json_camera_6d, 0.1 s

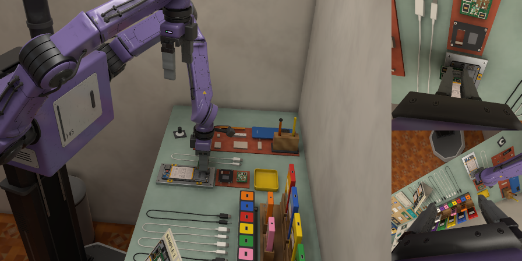R -43 -164 1064, 0 83 56, 39 -52 76, 94. L 28 117 1444, 1 82 57, -11 56 -82, 21. Base. Camera 955, 0 -83 -56
{"right": {"position": [-0.043, -0.164, 1.064], "rotation": [-0.922, -0.218, 0.321, 0.388, -0.517, 0.763], "gripper": 0.094}, "left": {"position": [0.028, 0.117, 1.444], "rotation": [0.994, 0.057, -0.095, -0.111, 0.564, -0.818], "gripper": 0.021}, "base": [0.000, 0.000, 0.000]}

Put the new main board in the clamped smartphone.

{"right": {"position": [-0.043, -0.164, 1.064], "rotation": [-0.921, -0.218, 0.322, 0.389, -0.518, 0.762], "gripper": 0.094}, "left": {"position": [0.018, 0.140, 1.427], "rotation": [0.994, 0.058, -0.094, -0.111, 0.558, -0.822], "gripper": 0.018}, "base": [0.000, 0.000, 0.000]}
